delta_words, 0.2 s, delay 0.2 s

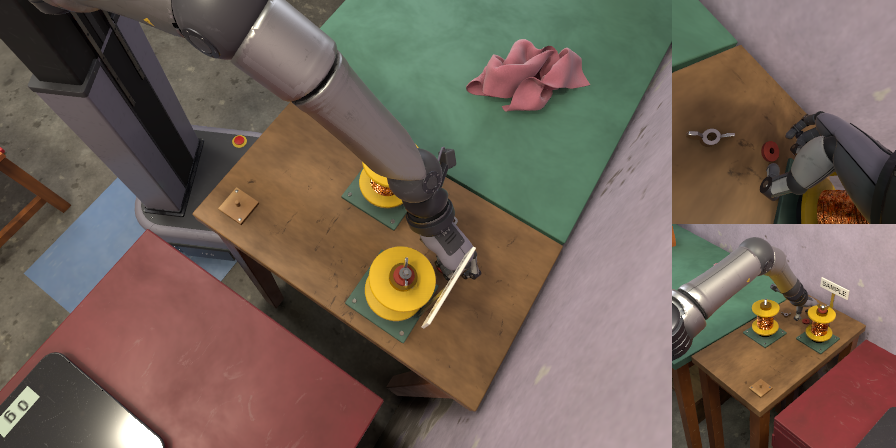R 182 679 200, 0 100 0, 70 0 -72, 27, tips 13 12 91, 13 67 91, 5 37 62, -8 34 55. Base. Camera 703, 1 93 36, 100 -1 0

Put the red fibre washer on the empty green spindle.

R right 5 down 26 near 5 close 1t500500500i500500500m500500500r500500500 B500500500
